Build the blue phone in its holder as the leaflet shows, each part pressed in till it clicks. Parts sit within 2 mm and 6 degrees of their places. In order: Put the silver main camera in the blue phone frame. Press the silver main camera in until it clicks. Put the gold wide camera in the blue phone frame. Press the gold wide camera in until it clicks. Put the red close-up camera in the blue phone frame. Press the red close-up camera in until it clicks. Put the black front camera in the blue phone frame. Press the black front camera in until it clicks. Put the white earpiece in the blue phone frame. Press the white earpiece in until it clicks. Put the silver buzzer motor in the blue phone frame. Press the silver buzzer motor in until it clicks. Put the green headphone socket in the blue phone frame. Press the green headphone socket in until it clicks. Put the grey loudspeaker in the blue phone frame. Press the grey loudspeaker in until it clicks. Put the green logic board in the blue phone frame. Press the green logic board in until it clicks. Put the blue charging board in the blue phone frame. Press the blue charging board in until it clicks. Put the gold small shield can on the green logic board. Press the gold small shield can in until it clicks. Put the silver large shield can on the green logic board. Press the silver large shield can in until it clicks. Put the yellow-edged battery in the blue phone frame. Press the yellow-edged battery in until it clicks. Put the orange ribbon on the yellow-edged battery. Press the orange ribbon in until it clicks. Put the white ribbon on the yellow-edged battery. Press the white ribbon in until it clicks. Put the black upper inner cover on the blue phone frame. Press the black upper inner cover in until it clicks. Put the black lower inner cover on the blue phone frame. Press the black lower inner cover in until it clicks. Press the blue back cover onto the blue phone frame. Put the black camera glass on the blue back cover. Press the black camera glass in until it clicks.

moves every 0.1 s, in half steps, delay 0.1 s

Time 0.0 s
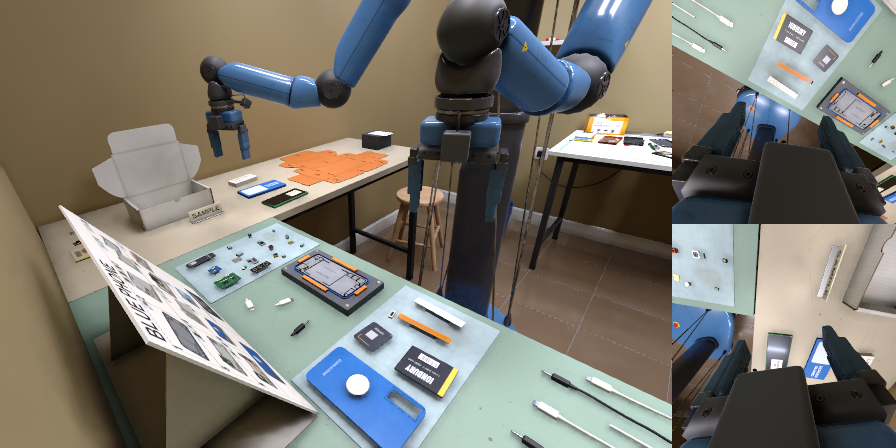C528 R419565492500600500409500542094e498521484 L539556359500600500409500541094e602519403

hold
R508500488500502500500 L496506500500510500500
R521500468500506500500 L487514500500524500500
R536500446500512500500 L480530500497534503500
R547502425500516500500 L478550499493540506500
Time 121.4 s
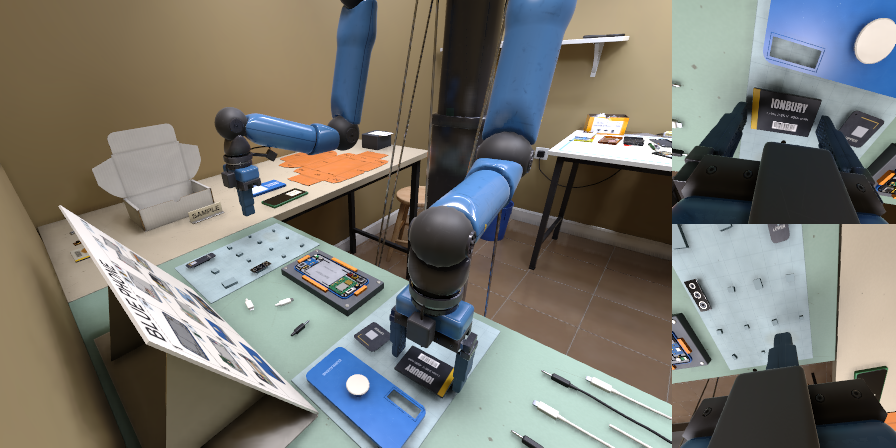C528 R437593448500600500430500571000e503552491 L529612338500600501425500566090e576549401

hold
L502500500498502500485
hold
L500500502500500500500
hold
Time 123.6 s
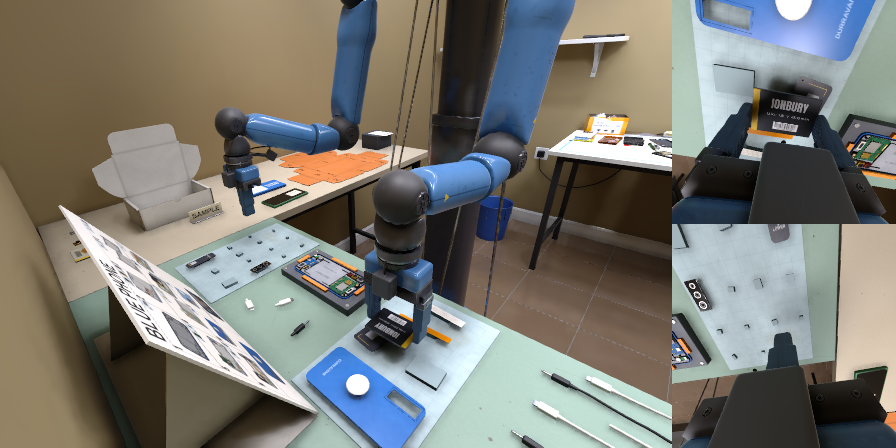C528 R437593449500600500430500571000e503552491 L515605360500600500427500568079e577551410

L437496604
L435498604502502502500
L435502606502504502500
L435504604500504500500
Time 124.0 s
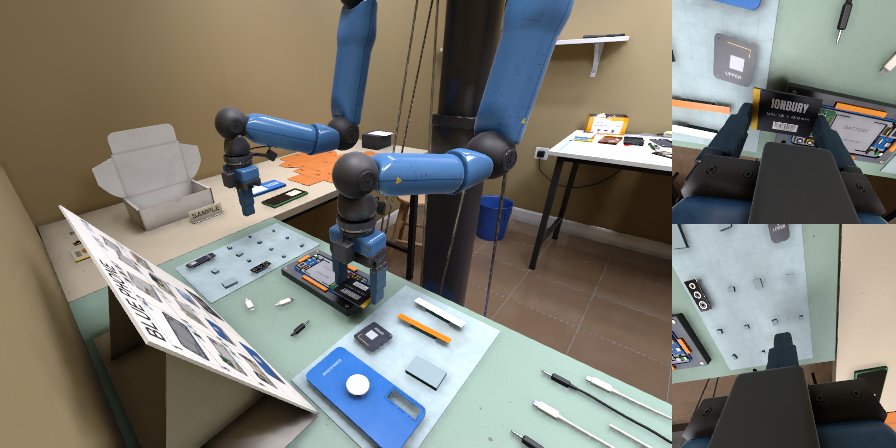C528 R437593448500600500430500571000e503552491 L503604380500600500428500570079e576551414

L440506596500504500500
L446508587
L462512560502502502500
L480516533
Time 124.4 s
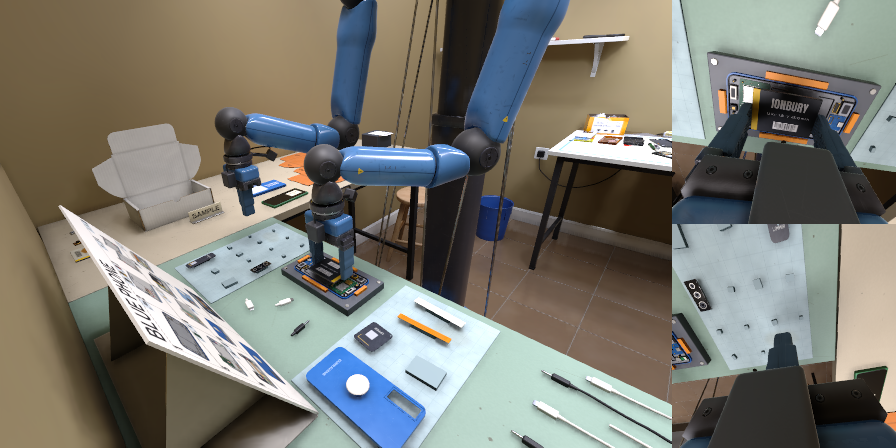C528 R437593449500600500430500571000e503552491 L490607401500600499430501572079e568550418

L491510511
hold
hold
hold
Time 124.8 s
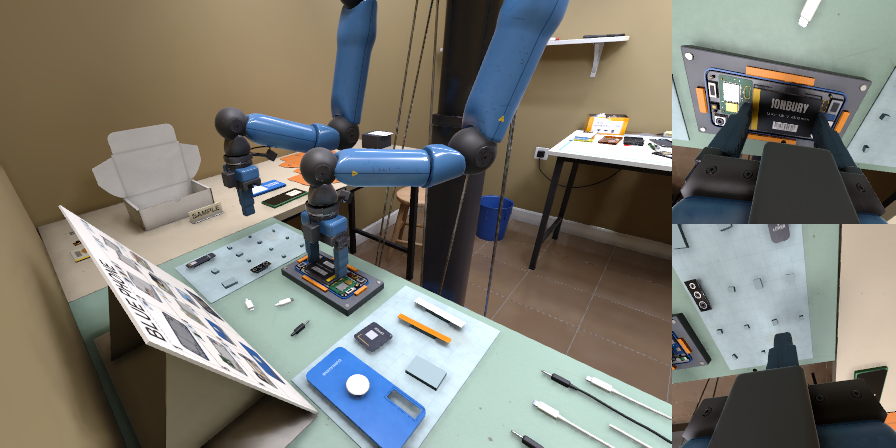C528 R437593448500600500430500571000e503552491 L489608403500600500430500572079e568550418

L502502502
L502504502
hold
L500500500500500500510
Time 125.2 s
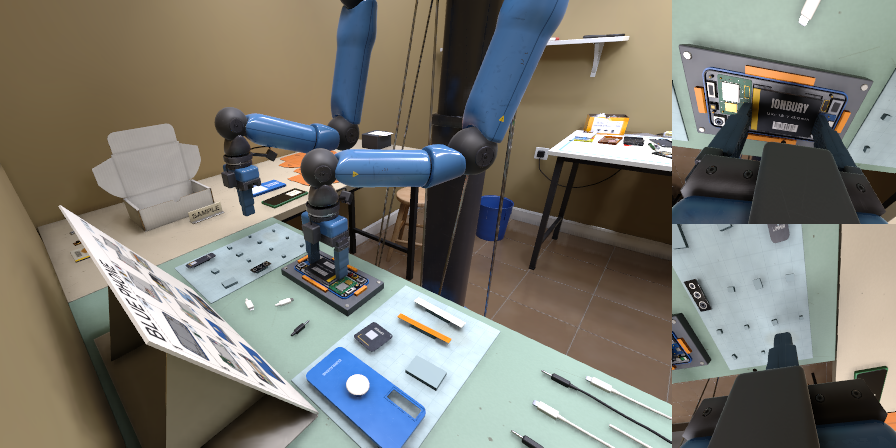C528 R437593448500600500430500571000e503552491 L489609403500600500430500572079e568550418

L500500500500500500506
hold
hold
hold
hold
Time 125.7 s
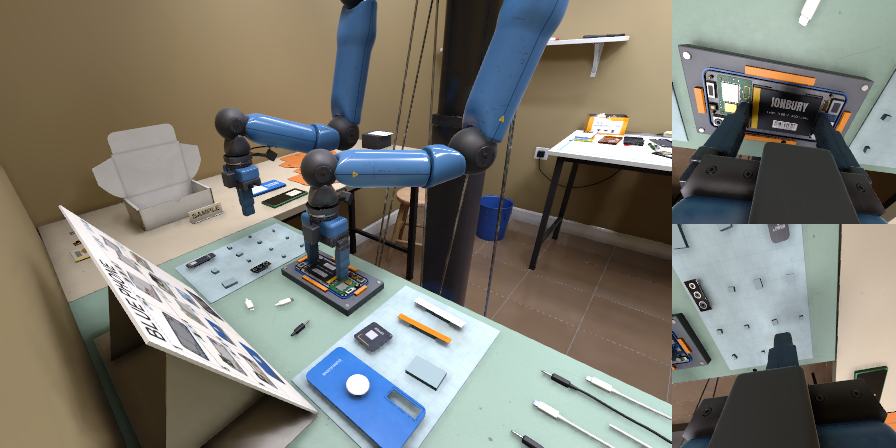C528 R437593448500600500430500571000e503552491 L489609403500600500430500572085e568550418

hold
L502496500
L500494500
L496496496
L492498494
hold
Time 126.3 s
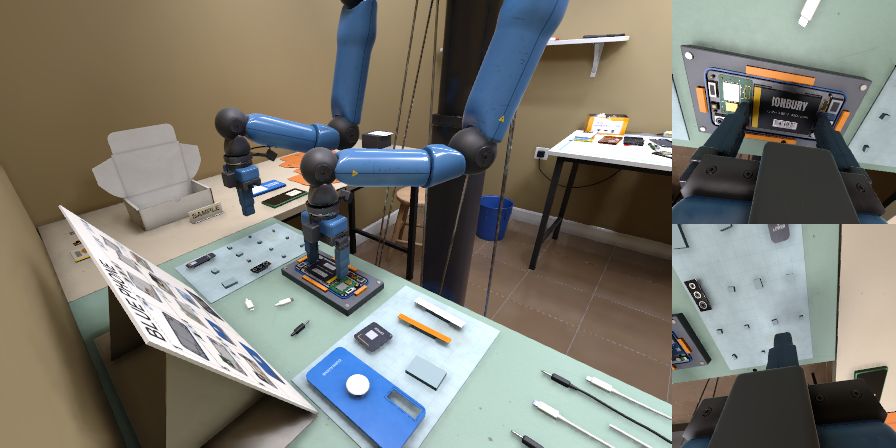C528 R437593448500600500430500571000e503552491 L489608402500600500430500572085e567549418

hold
L502500500500500500460
L502498500500500500460
L500498500500500500460
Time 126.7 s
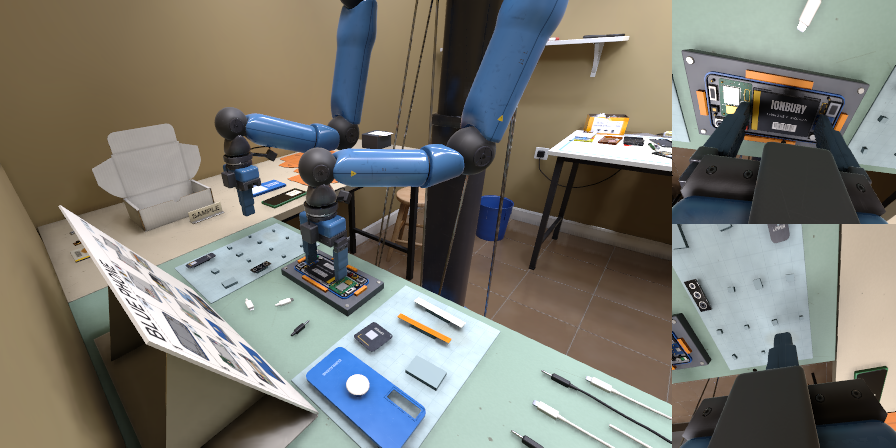C528 R437593448500600500430500571000e503552491 L488608402500600500431500572085e567549418

L500500500500500500460
L500500500500500500460
L500500500500500500460
L500500500500500500460
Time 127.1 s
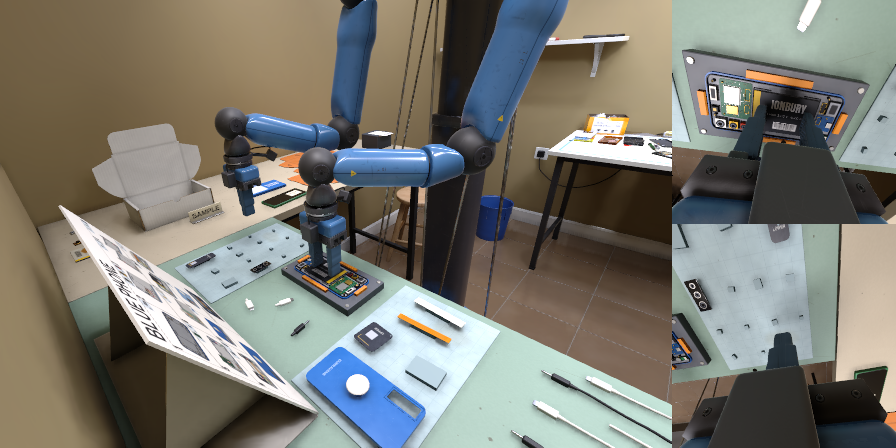C528 R437593448500600500430500571000e503552491 L488608402500600500431500572038e567549418

L500500500500500500462
hold
hold
hold
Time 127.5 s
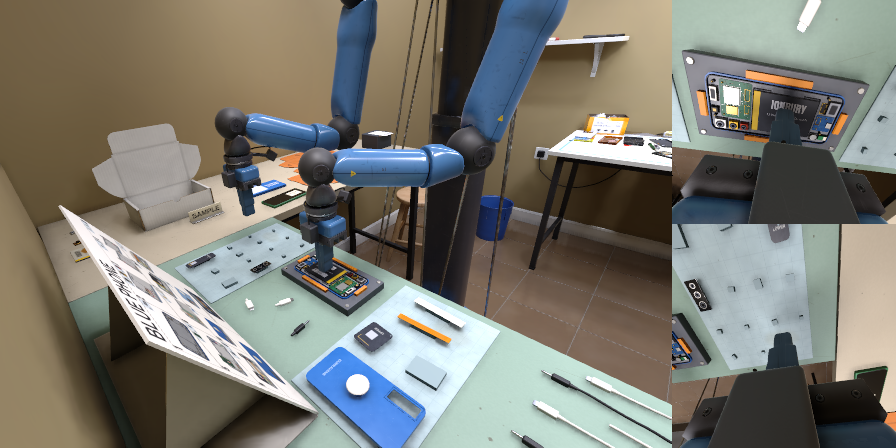C528 R437593448500600500430500571000e503552491 L488608402500600500431500572000e567549418

L500508500
L502518500
L502524500
L502532500
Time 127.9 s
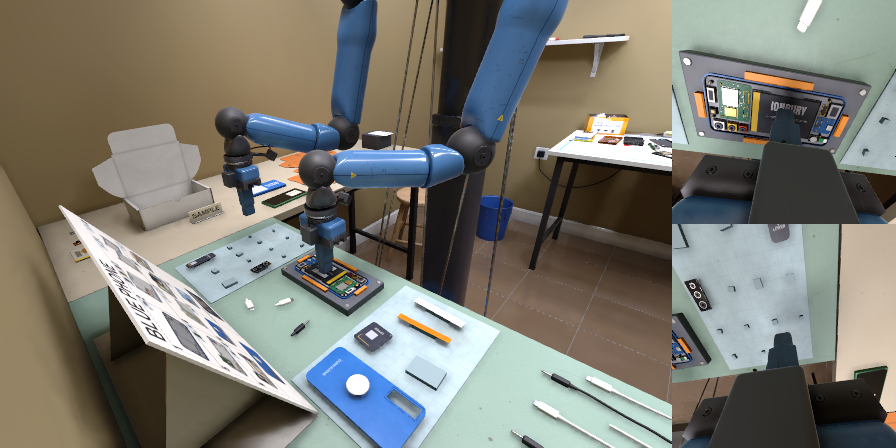C528 R437592449500600500430500571000e503552491 L488609402499600500431500572000e567549418

L502534500
L502532500
L502518500
L502506500
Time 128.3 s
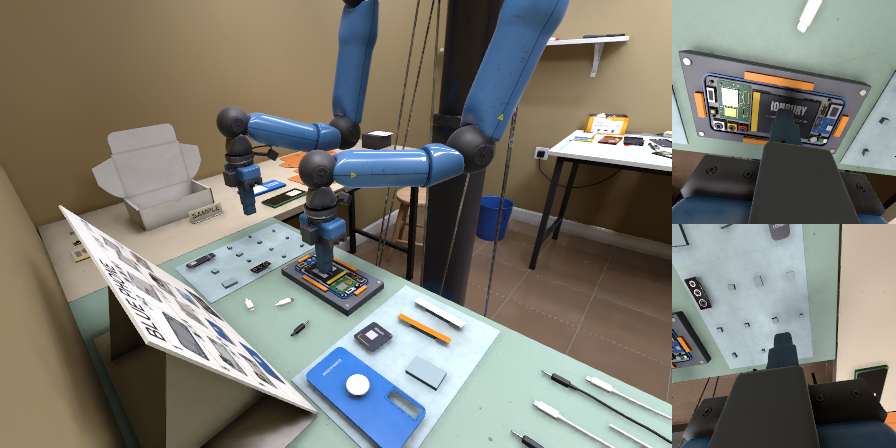C528 R437593449500600500430500571000e503552491 L488609402500600500431500572000e566549417

L502502500
hold
hold
hold
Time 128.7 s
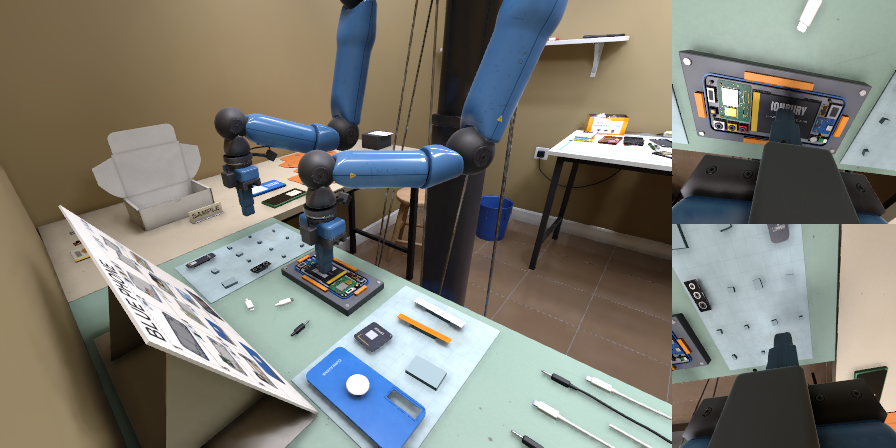C528 R437592448500600500430500571000e503552491 L488609402500600500431500572000e567549418

L502492500
L504484498500504500522
L515484485500516500500
L532490468500532500500
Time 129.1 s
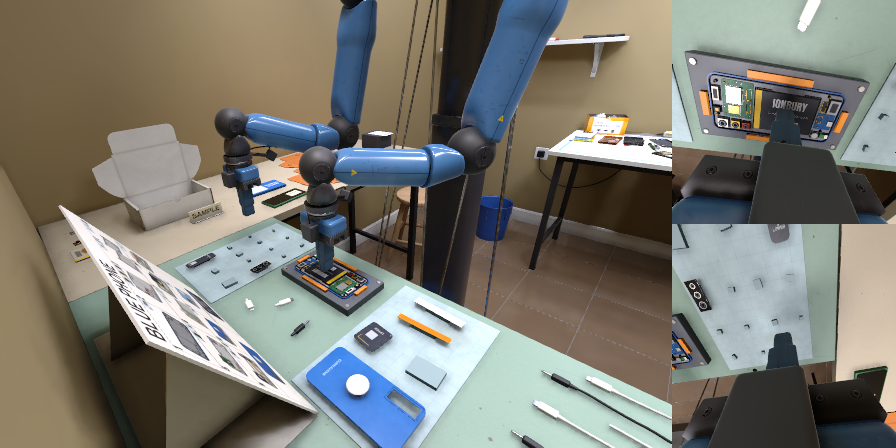C528 R437593448500600500430500571000e503552491 L489607401500600500433500574000e567550418

L553492447500552500500
L571492430500568500500
L581492419500578500500
L585494417498584500500
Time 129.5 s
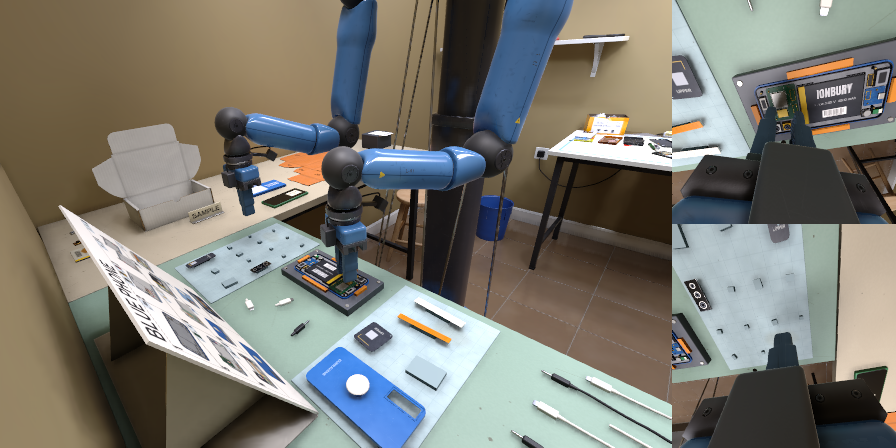C528 R437592448500600500430500571000e503552491 L505605386499600501478499598022e578552417

L583498417498584500500
L581500419498582498500
L579502421498580498500
L573504426498574500500
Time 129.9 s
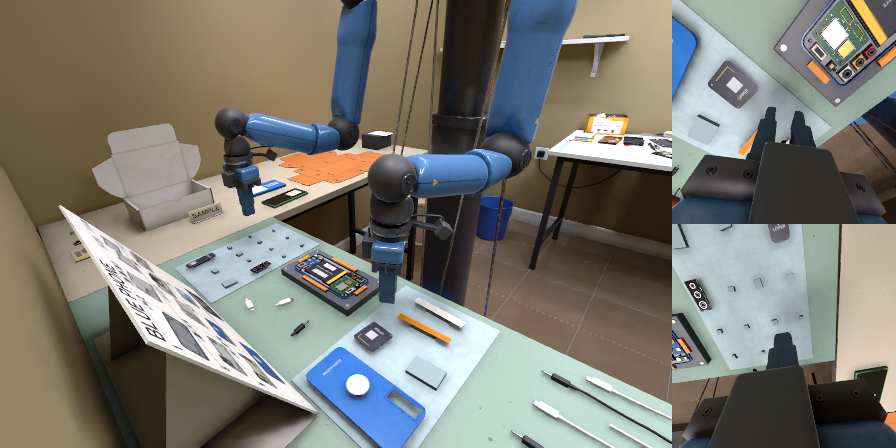C528 R437592448500600500430500571000e503552491 L523604368500600501540500592022e585553417

L558506442498558500500
L541504461498540498500
L521502479498520498500
hold
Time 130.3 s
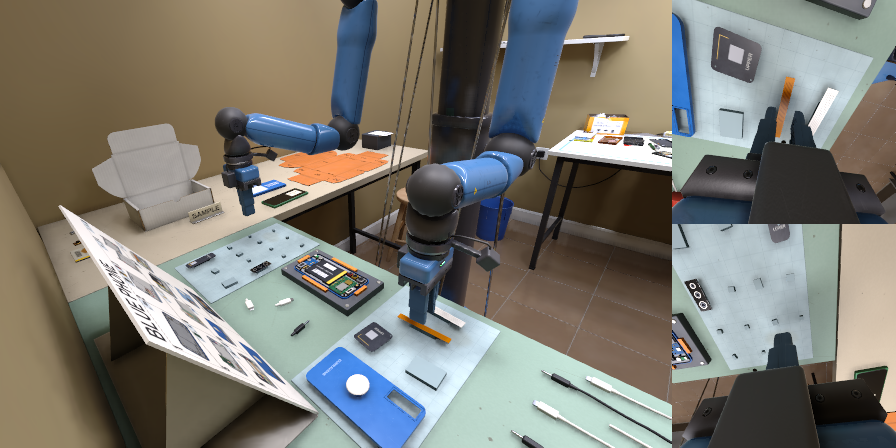C528 R437592448500600500430500571000e503552491 L532605359500600500567500574022e587553417

L500500500500502500500
hold
hold
L500516500
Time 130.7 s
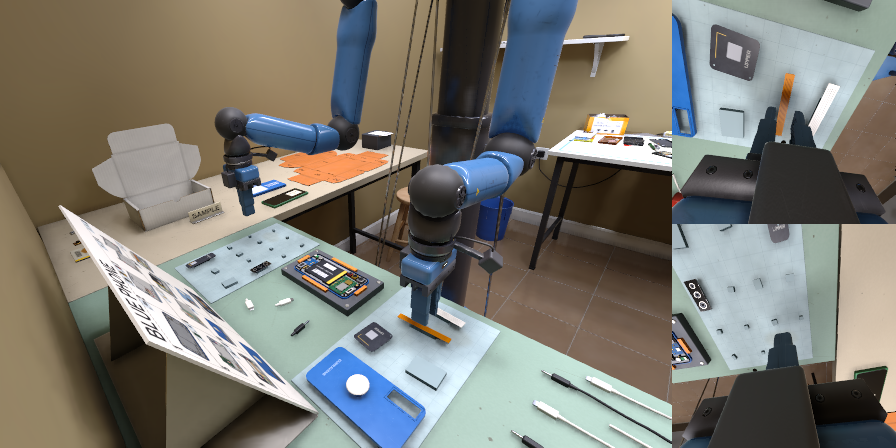C528 R437593448500600500430500571000e503552491 L532605359500600500568500574022e587553417

L500532500
L500532500
L500522500
L500510500
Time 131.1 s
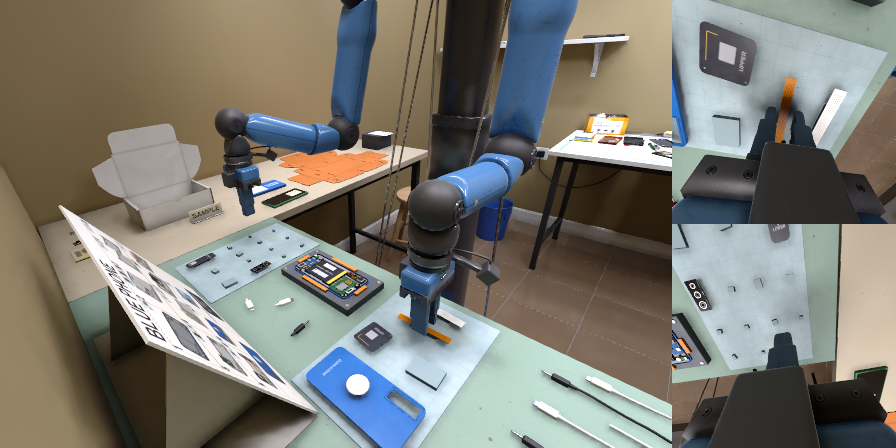C528 R437593448500600500430500571000e503552491 L532611359500600500568500574022e587553417

hold
hold
L500500500500500500487
hold
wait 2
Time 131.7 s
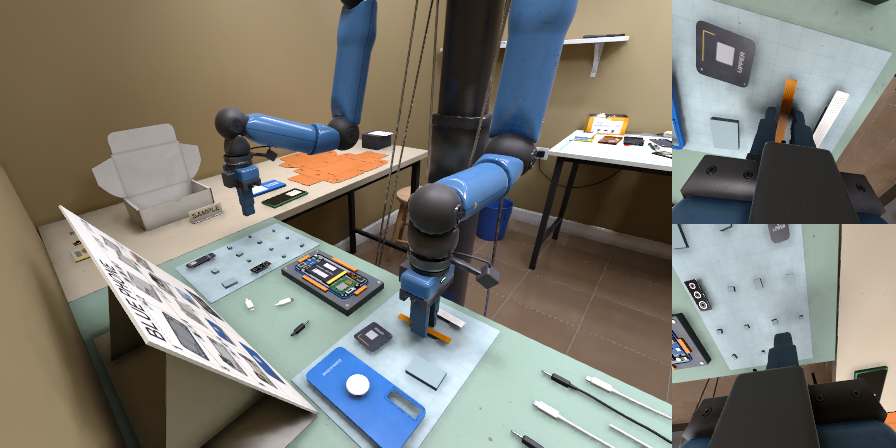C528 R437593448500600500430500571000e503552491 L532612359500600500568500574019e587553417

L500498500500500500496
hold
L500494500
L500486500
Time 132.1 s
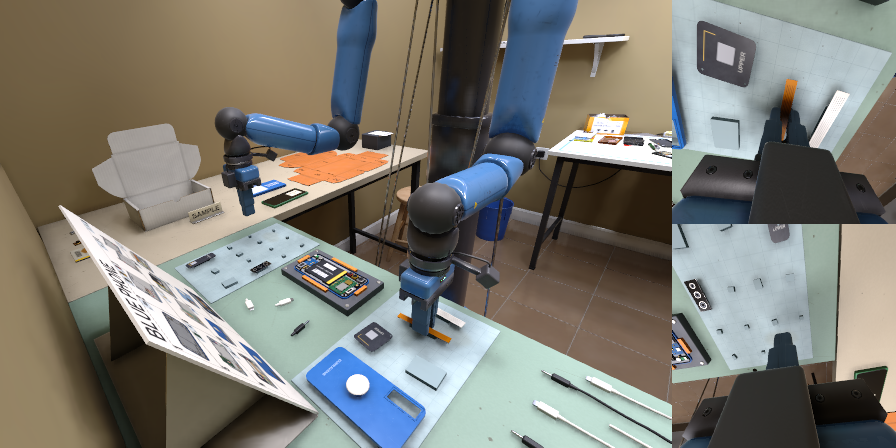C528 R437593448500600500430500571000e503552491 L532612359500600500568500574011e587553417

L500478500
L500474500
L500480500
hold
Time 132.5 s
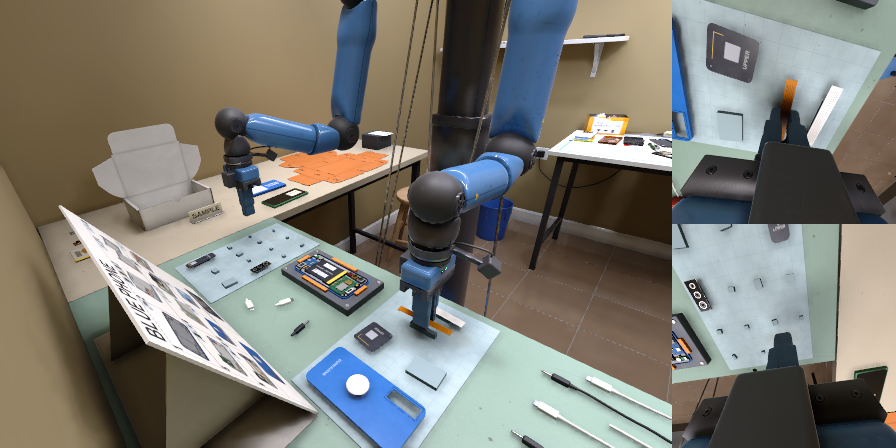C528 R437593448500600500430500571000e503552491 L532607359500600500568500574011e587553417

hold
hold
L481496521
L459492543500502500500
L438490562
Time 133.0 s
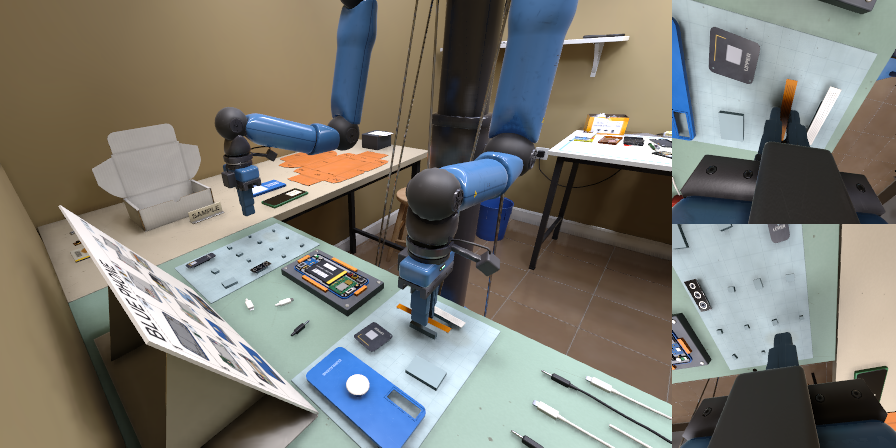C528 R437593448500600500430500571000e503552491 L530606360500600500568500574011e587553417

L421490577500504500500
L416492585
L414494587502504500500
L414498585502504502500
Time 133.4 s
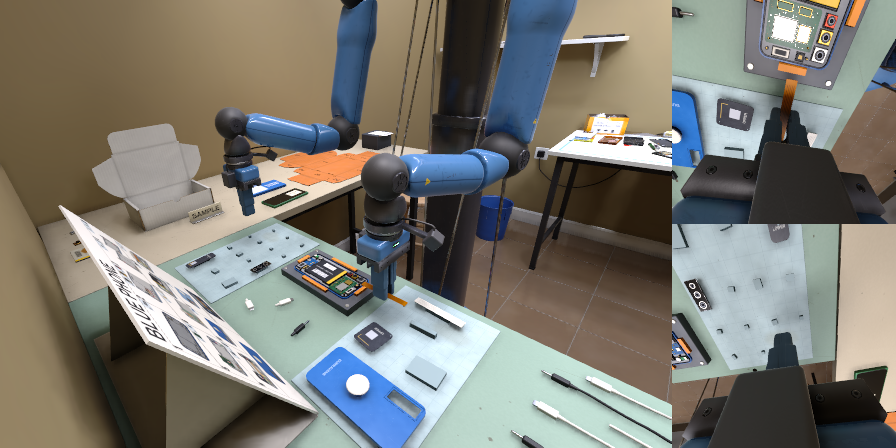C528 R437593448500600500430500571000e503552491 L512604379501600499570500572011e580552417

L416502585502504502500
L421506579
L427508570500502500500
L451514549500502500500
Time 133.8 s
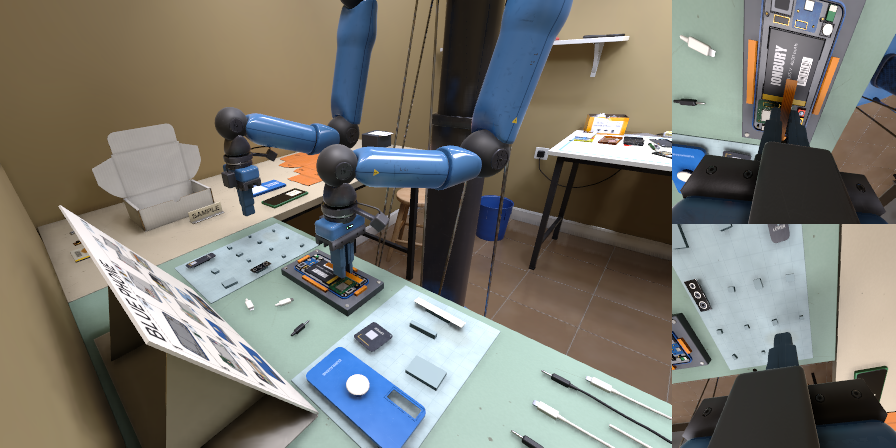C528 R437592448500600500430500571000e503552491 L496605395500600500571500570011e572551417

L474516526
L489510509
hold
hold
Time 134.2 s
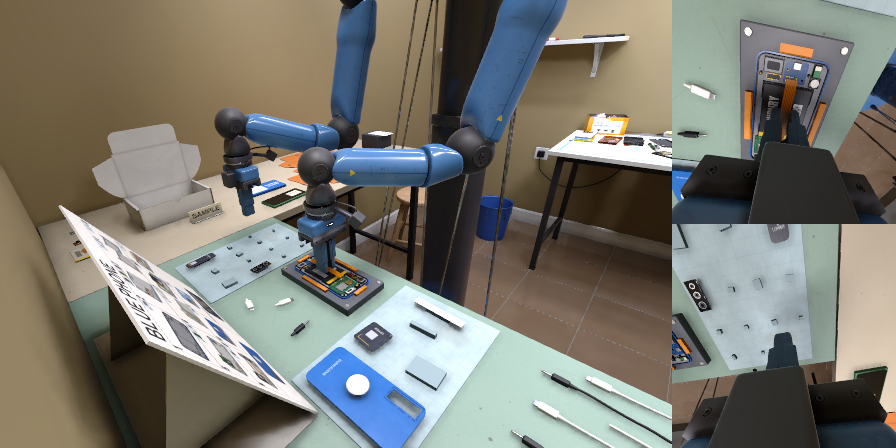C528 R437593448500600500430500571000e503552491 L488608402500600500572500569011e567549418

hold
L500504500
L500506500
L502504500
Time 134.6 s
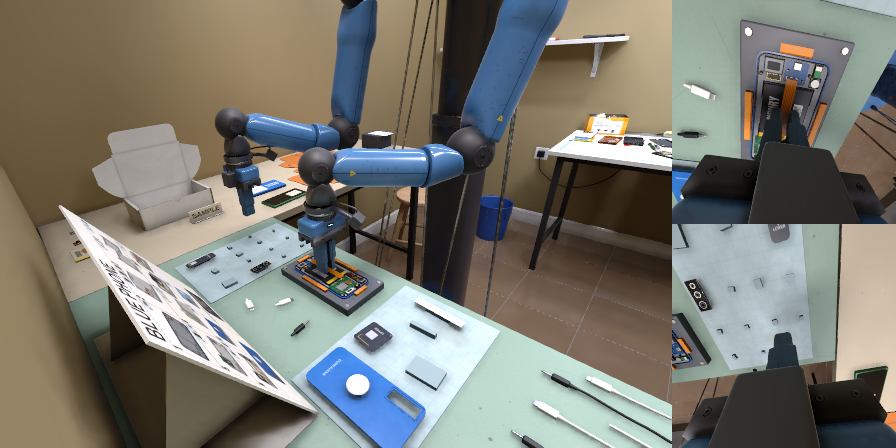C528 R437593448500600500430500571000e503552491 L488608402500600500572500569011e567549418

L502500500500500500510
L500500500500500500506
L500500500
hold
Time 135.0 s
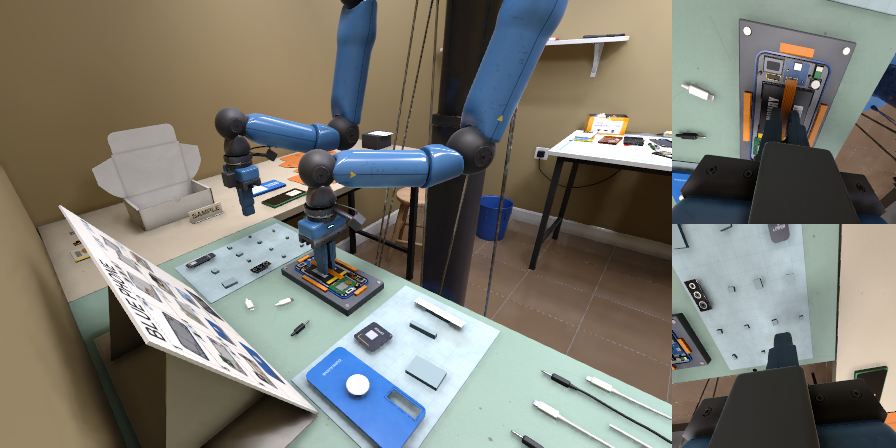C528 R437593448500600500430500571000e503552491 L488609402500600500572500569011e567549418

L500498500
L500496500
L502492500500500500483
hold
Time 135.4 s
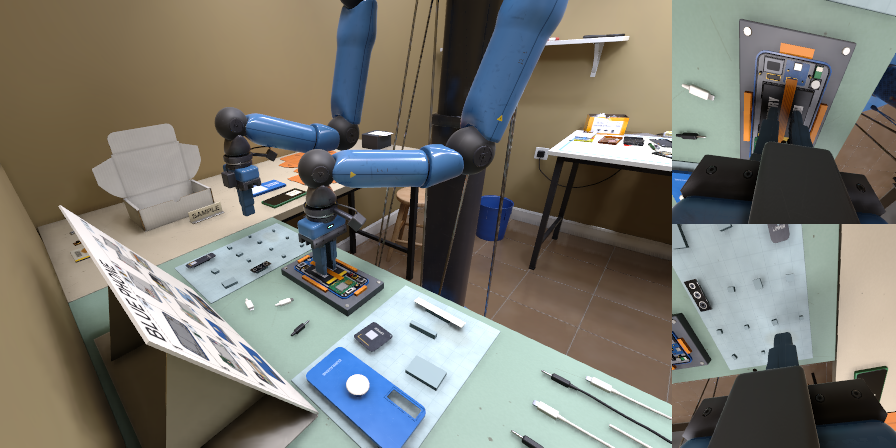C528 R437593448500600500430500571000e503552491 L488608402500600500572500569010e567549418

hold
hold
L498502500
L500510500
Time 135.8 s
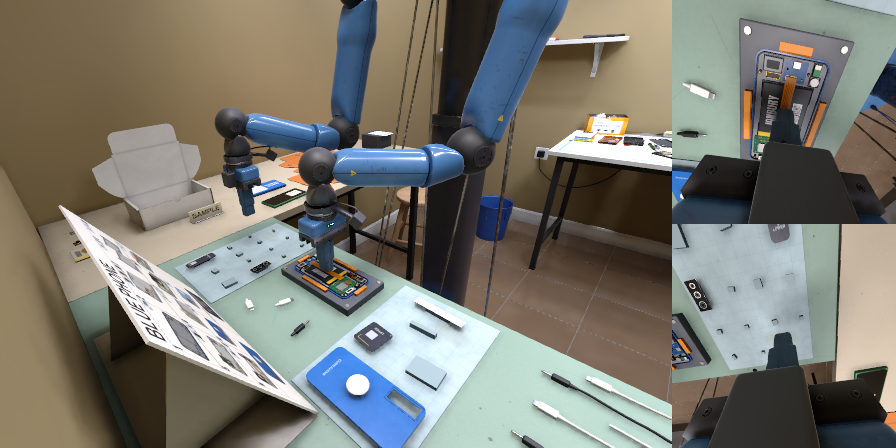C528 R437593448500600500430500571000e503552491 L489608402500600500572500569000e567549418

L500518500
L502524500
L502532500
L502534500
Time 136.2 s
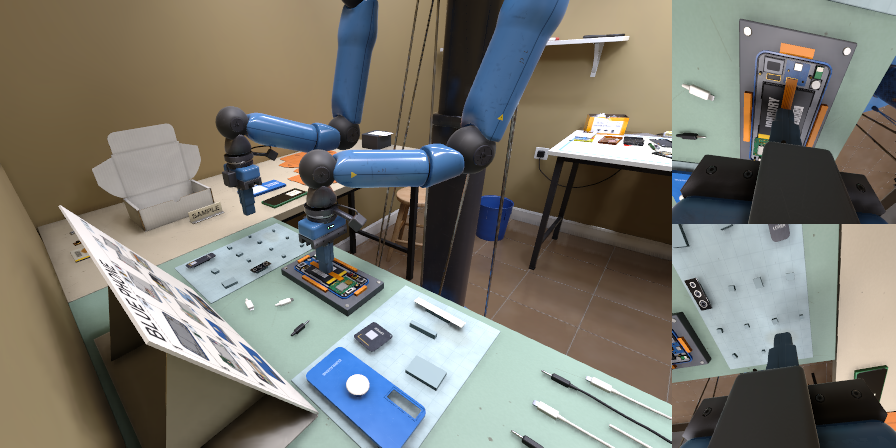C528 R438592449499600500430500571000e503552491 L488609402499600499572501569000e567549418

L502532500
L502518500
L502506500
L502502500
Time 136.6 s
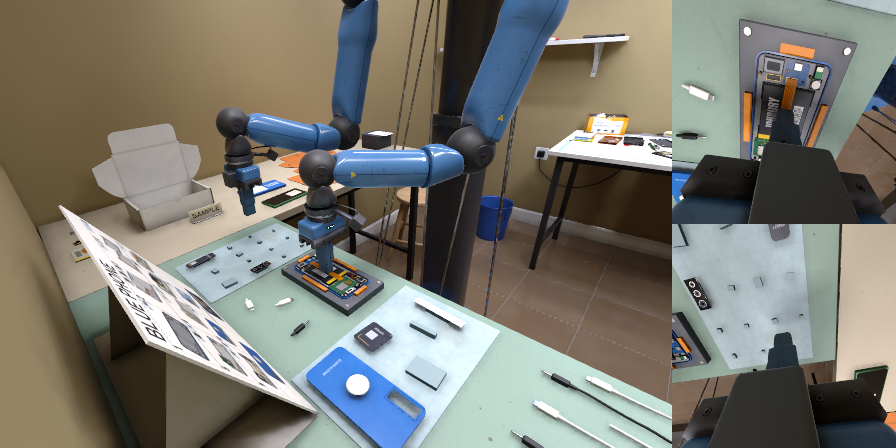C528 R437593449500600500430500571000e503552491 L488609402500600500572500569000e566549418

hold
hold
hold
L502492500
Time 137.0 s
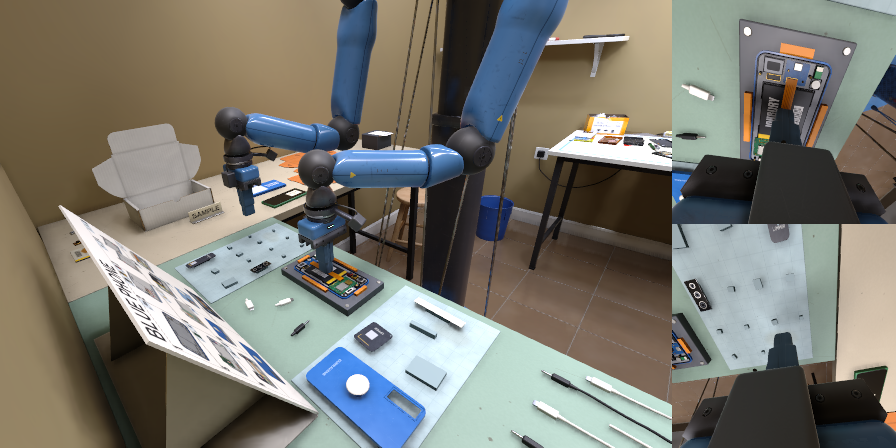C528 R437592449500600500430500571000e503552491 L488609402500600500572500569000e567549418

L504484498500500500526
L521484485
L544490471
L569492456500502500500
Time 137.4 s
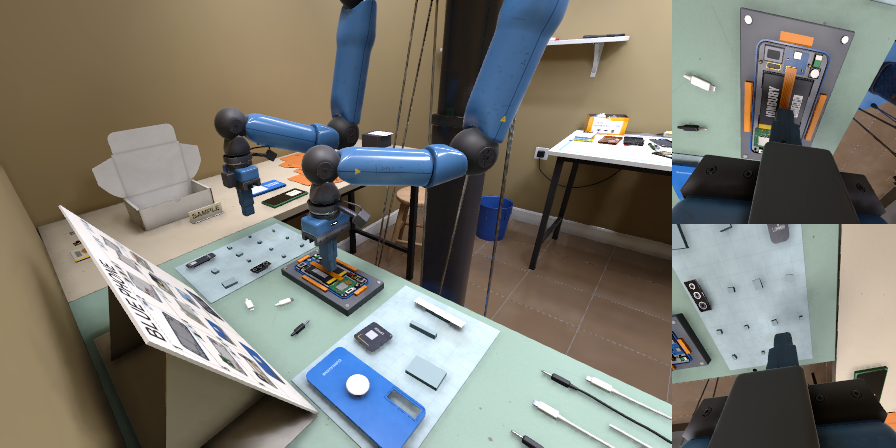C528 R437593448500600500430500571000e503552491 L492606400500600500572500569003e569550418

L588492445
L596494440500502500500
L598496438
L598498438500502500500
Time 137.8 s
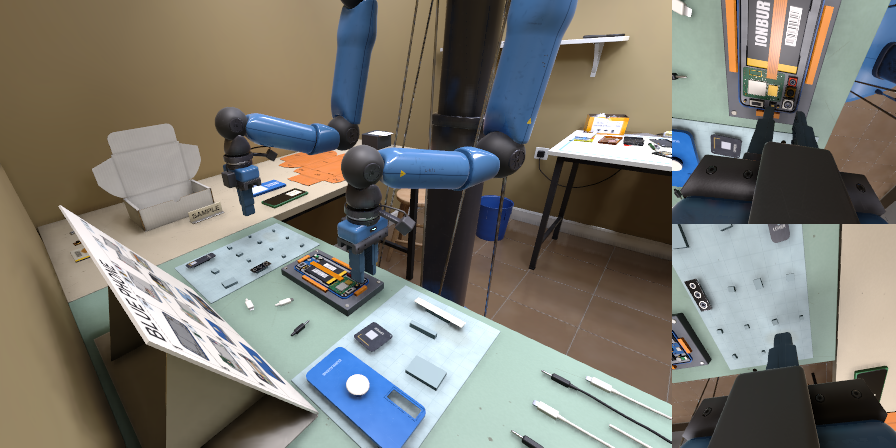C528 R437592448500600500430500571000e503552491 L511605387499600500573500568026e583553419

L596500438
L594502438498502498500
L590504442
L571506454498502498500
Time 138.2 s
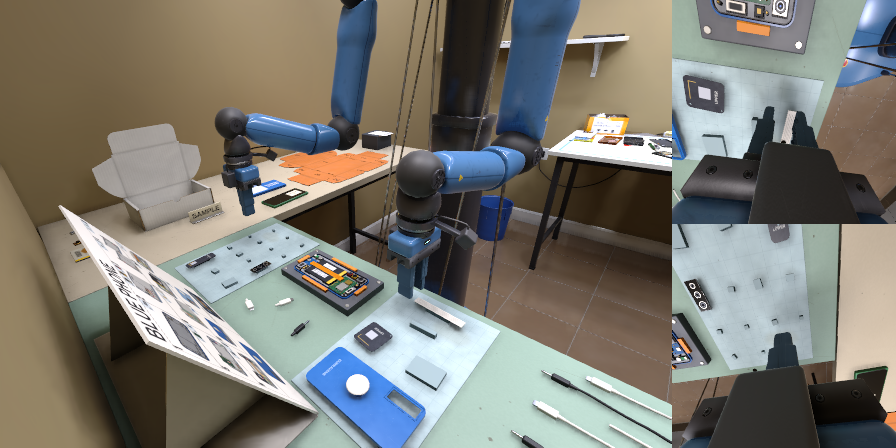C528 R437592448500600500430500571000e503552491 L535605372499600500574500567026e595553425

L550506469
L525502484
L506500494
L500500498500500500500
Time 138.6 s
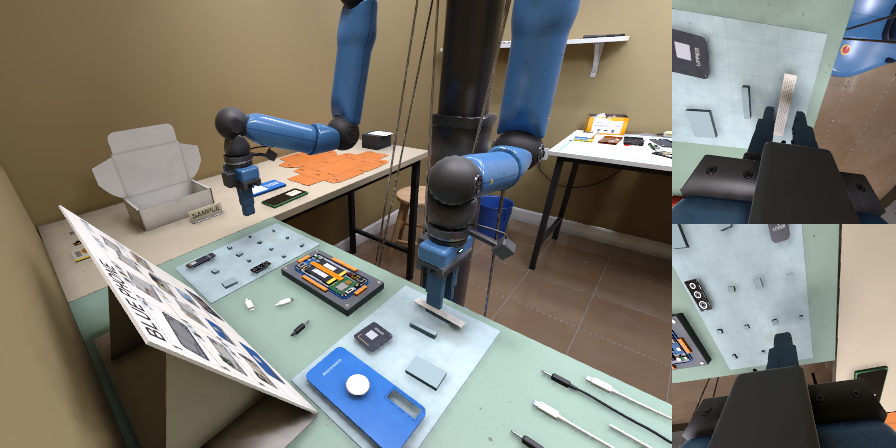C528 R437592448500600500430500571000e503552491 L542605368500600500575500567026e596553427

hold
hold
L500516500
L500532500500502500500
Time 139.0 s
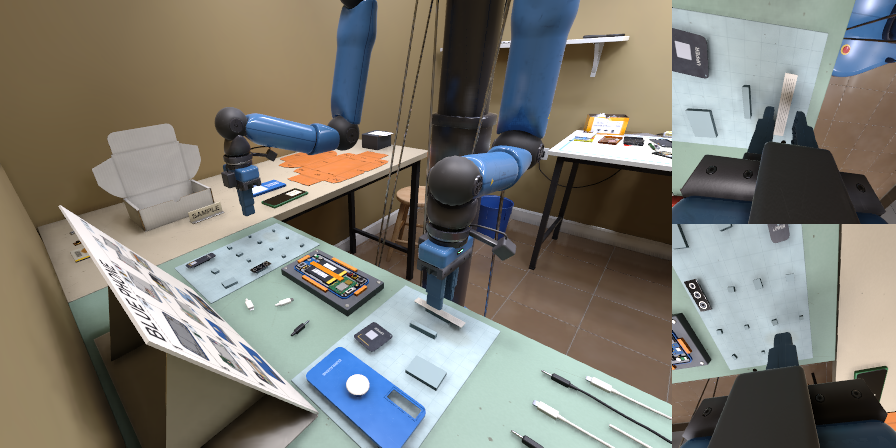C528 R437592448500600500430500571000e503552491 L542606368500600500575500567026e596553426

L500532502
L500522500
L500510500
L500502500
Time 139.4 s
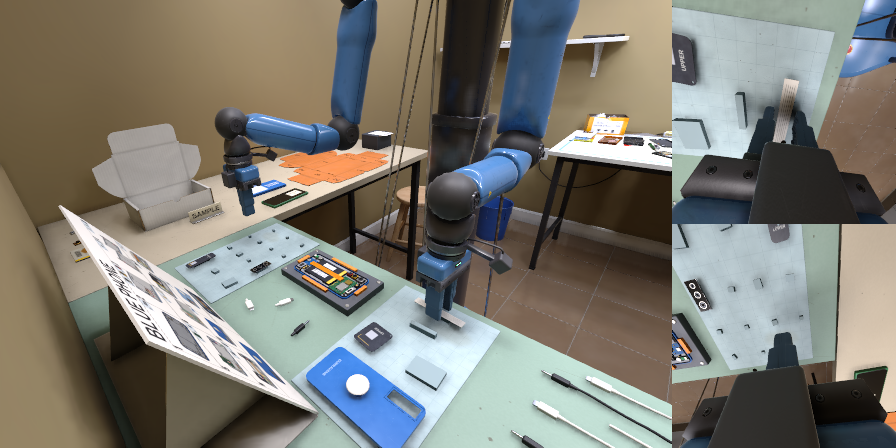C528 R437593448500600500430500571000e503552491 L542612368500600500575500566026e596553427

hold
L502500500500500500485
hold
hold
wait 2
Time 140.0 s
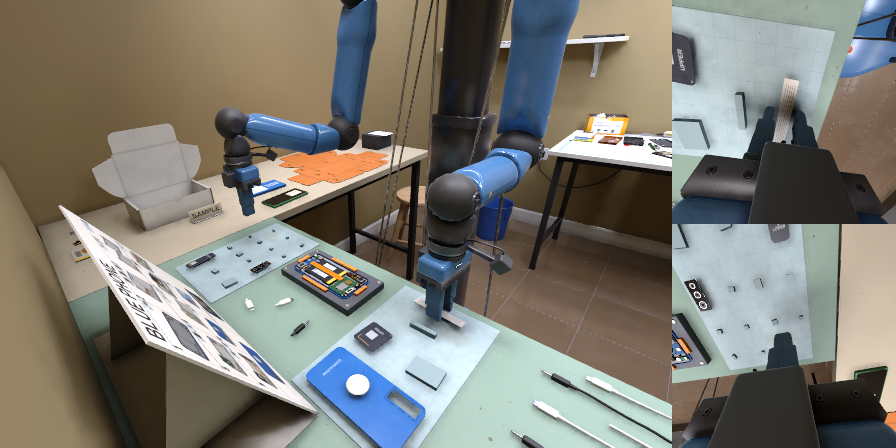C528 R437593448500600500430500571000e503552491 L542612368500600500575500566020e596553427

hold
hold
L500500502500500500495
L500494502
L500486500
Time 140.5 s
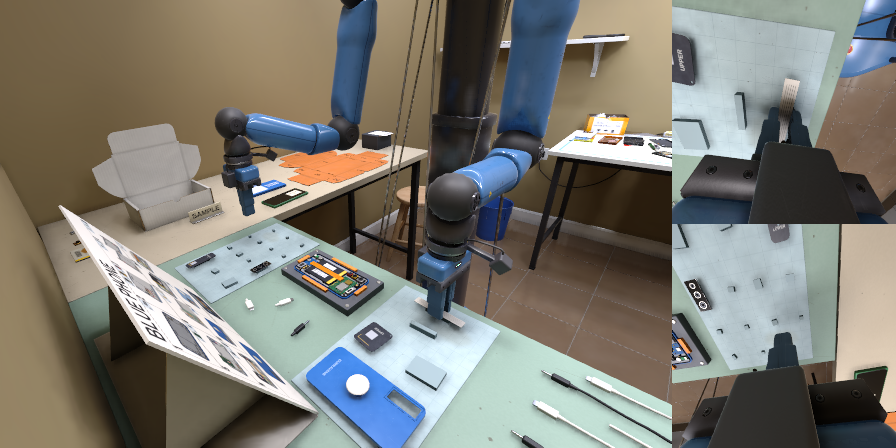C528 R437593448500600500430500571000e503552491 L542612368500600500575500566015e596553427

L500478500
L500474500
L500480500
hold
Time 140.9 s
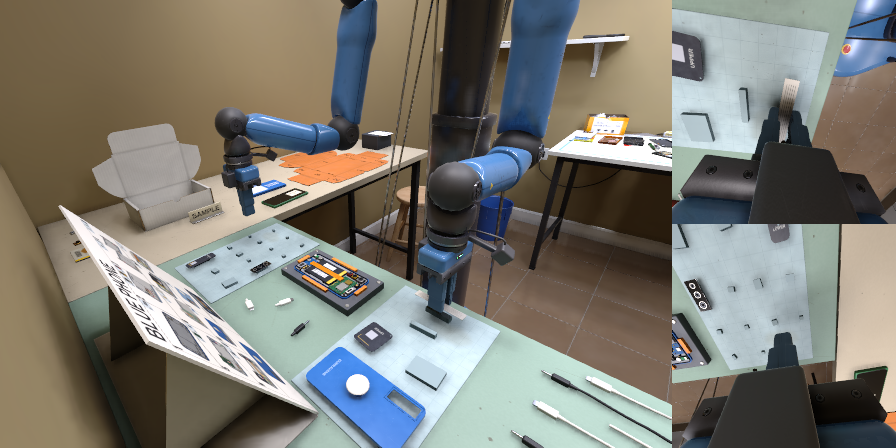C528 R437593448500600500430500571000e503552491 L542607368500600500575500566015e596553427

L500498500
hold
hold
L479498511
L456494523500498500500
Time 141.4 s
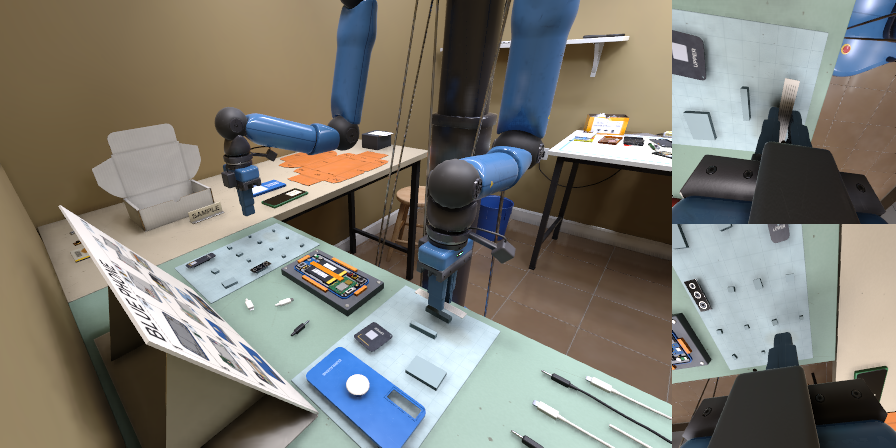C528 R437593448500600500430500571000e503552491 L541607368500600500575500566015e596553427

L434492536
L417490545500498500500
L409490548
L405492550502498500500
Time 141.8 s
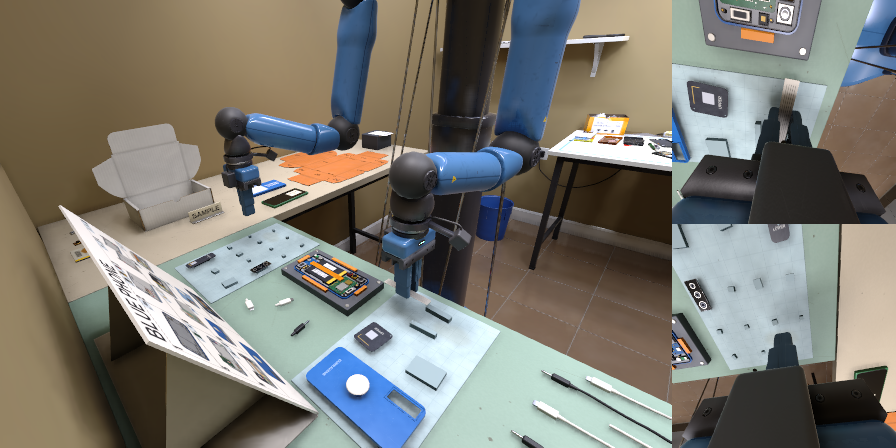C528 R437593448500600500430500571000e503552491 L523605378501600499574500567015e590553421

L405496550
L405498550500498502500
L404500552500496502500
L407504550
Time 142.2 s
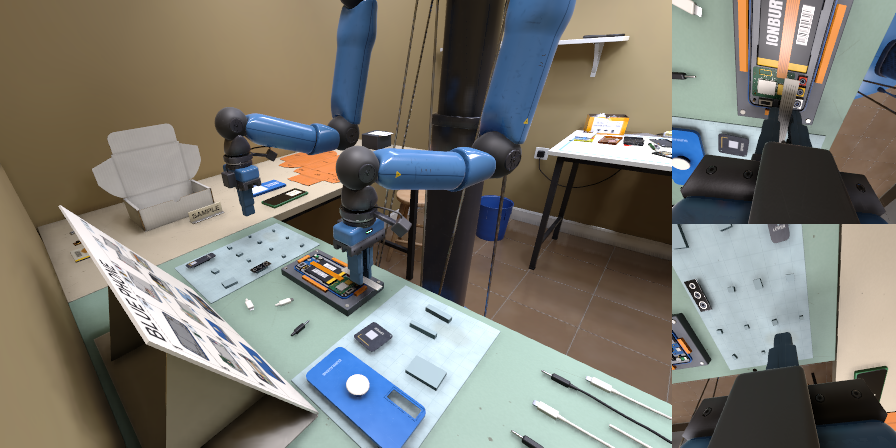C528 R437593448500600500430500571000e503552491 L504604388501600499573500568015e580552418

L415506545
L427506537
L452510525502498502500
L477514513
